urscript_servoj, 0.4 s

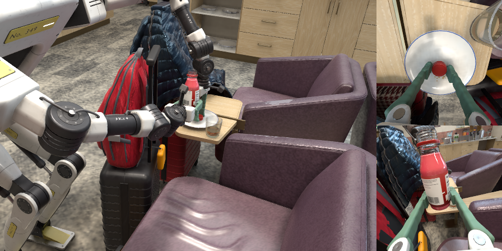R joints 101 -1 -90 64 -10 21 -125, 601 303 767, -2 98 -18, 100 3 5, 50. L joints -35 135 17 86 -29 14 -58, 567 550 586, 0 0 -100, -17 -99 0, 39. Torso joints 244. Camera 958 -860 1361, -26 83 -49, 94 33 6
servoj([1.7601, -0.0246, -1.5794, 1.1097, -0.1745, 0.3638, -2.1761]) # right
rq_move(151) # right
servoj([-0.6149, 2.3588, 0.2988, 1.5076, -0.5110, 0.2529, -1.0068]) # left
rq_move(175) # left
set_torso([0.244])

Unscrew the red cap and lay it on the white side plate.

servoj([1.7600, -0.0240, -1.5790, 1.1109, -0.1738, 0.3643, -2.1760]) # right
rq_move(170) # right
servoj([-0.6289, 2.3588, 0.3024, 1.5016, -0.5017, 0.2458, -1.0042]) # left
rq_move(93) # left
